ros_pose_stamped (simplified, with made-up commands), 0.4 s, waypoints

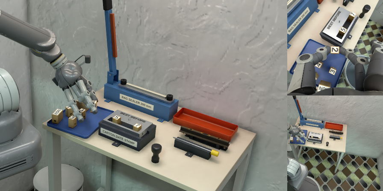R 514 213 125, 46 -45 -77, -68 -73 3, 21, tips 0 -24 175, 30 105 171, 0 20 177, -30 106 171. Base. Camera -291 -956 903, 59 66 -46, 76 -64 7
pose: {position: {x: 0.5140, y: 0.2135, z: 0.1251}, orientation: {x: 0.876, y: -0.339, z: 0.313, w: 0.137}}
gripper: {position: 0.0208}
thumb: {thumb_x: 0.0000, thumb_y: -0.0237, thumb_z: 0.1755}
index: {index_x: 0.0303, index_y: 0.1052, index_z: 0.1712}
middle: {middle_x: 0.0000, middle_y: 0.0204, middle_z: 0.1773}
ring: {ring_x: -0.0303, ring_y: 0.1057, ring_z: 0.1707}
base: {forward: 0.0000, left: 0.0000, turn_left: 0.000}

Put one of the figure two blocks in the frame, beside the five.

pose: {position: {x: 0.5201, y: 0.2013, z: 0.1372}, orientation: {x: 0.910, y: -0.147, z: 0.380, w: 0.076}}
gripper: {position: 0.0062}
thumb: {thumb_x: 0.0000, thumb_y: -0.0171, thumb_z: 0.1737}
index: {index_x: 0.0303, index_y: 0.0972, index_z: 0.1752}
middle: {middle_x: 0.0000, middle_y: 0.0104, middle_z: 0.1741}
ring: {ring_x: -0.0303, ring_y: 0.0978, ring_z: 0.1757}
